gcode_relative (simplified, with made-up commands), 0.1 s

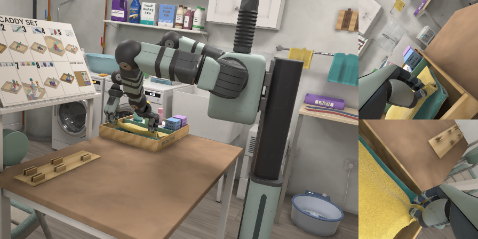R 577 -157 74, -6 -41 -91, 17 89 -42, 0, tips 15 38 102, 19 50 105, 2 44 102, -8 36 47. L 380 -119 75, -4 -20 -98, 19 96 -21, 0, tips 13 -37 102, 17 -50 105, 3 -50 105, -10 -44 102. Base. Camera -5 1128 480, 21 -95 -25, -96 -25 12

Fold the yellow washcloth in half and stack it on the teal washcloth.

T1 G91 G1 X0.3 Y0.7 Z-0.7 A-0.2 B0.0 C0.0 S0.0
T2 G91 G1 X0.3 Y1.3 Z-1.6
